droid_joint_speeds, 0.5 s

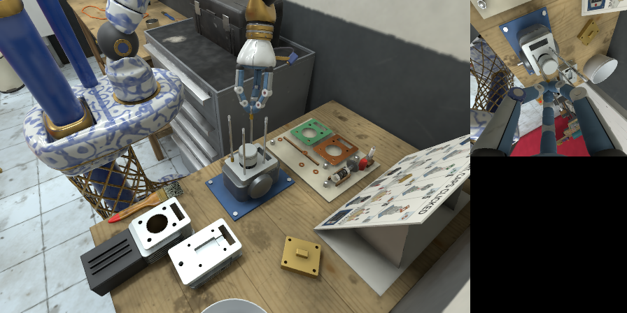R joints 4 35 -67 105 8 53 71, 236 -417 246, -34 -29 -90, -67 -59 44, 0, tips 0 -8 147, 7 3 147, -6 3 147. Torso joints 577. Base. Camera -74 -826 622, 36 58 -73, 82 -56 -4

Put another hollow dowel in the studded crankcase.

[0.08, 0.10, 0.11, 0.08, 0.08, -0.16, 0.00, 1.00, 0.000, 0.000, 0.000, 0.000, 0.000, 0.000, 0.000, 0.000, 0.000, -0.001, 0.000, 0.000, 0.000]
